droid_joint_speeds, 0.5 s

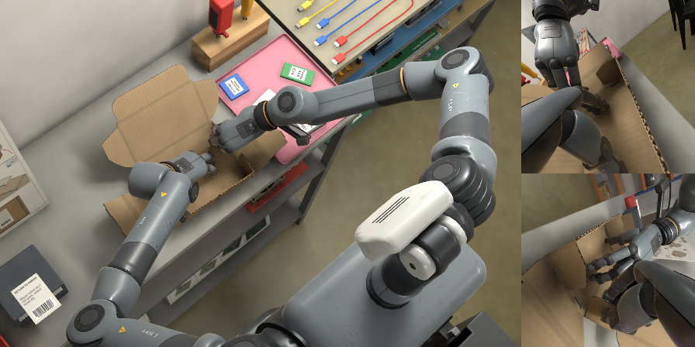R joints 44 66 -87 94 -36 5 53, 533 -151 53, 54 -1 -84, 3 100 0, 0, tips 14 41 123, 24 55 124, 6 53 124, -14 43 56. L joints 47 35 -75 90 75 -37 -29, 497 -34 15, 2 -4 -100, -10 99 -4, 96, tips 17 17 119, 29 -106 123, 6 -111 124, -13 -40 67. Torso joints 797. Camera 49 386 1544, 22 -33 -92, -66 -74 11

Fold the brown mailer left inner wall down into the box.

[-0.23, -0.06, 0.17, -0.01, -0.06, -0.08, -0.16, 0.99, 0.000, 0.000, 0.000, 0.000, 0.000, 0.000, 0.000, 0.000, 0.000, 0.000, 0.000, 0.000, 0.03, 0.10, 0.04, 0.16, -0.01, -0.07, 0.07, 0.00, 0.000, 0.000, 0.000, 0.000, 0.000, 0.000, 0.000, 0.009, 0.001, 0.000, 0.000, 0.000, 0.000]
